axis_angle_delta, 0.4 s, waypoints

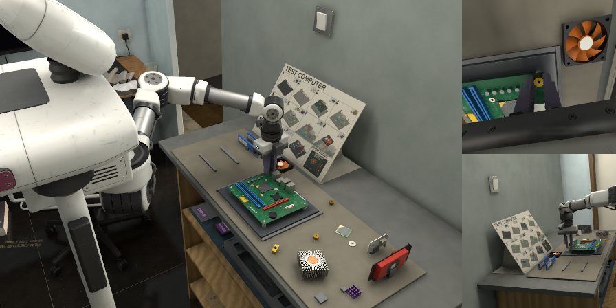R 738 106 56, 0 0 -100, 100 10 0, 15. Base. Camera 84 -765 827, 42 72 -55, 86 -50 0

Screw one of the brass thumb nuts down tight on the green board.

position: 0.0 0.0 0.0; rotation: 0.00 0.00 -1.00 57.2; gripper: 0.0
base: 0.0 0.0 0.0
